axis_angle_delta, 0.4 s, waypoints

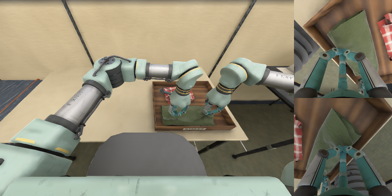R 379 -325 84, -9 0 -100, -100 0 9, 0, tips 0 -9 148, 5 3 149, -8 5 148. L 374 -151 83, -9 0 -100, 100 0 -9, 0, tips 0 4 148, 6 -5 147, -6 -5 148. Base. Head 0 50. Camera 102 -3 532, 64 0 -77, 0 -100 0

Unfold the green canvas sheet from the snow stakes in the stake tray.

right position: 0.1 0.0 0.3; rotation: -0.55 0.79 -0.27 0.1; gripper: 0.7; thumb: 0.0 1.5 -0.8; index: -1.9 -1.2 -1.3; middle: 1.8 -1.1 -1.1
left position: 0.1 0.0 0.3; thumb: 0.0 -0.3 -0.3; index: -0.4 0.3 -0.2; middle: 0.6 0.5 -0.3
base: 0.0 0.0 0.0
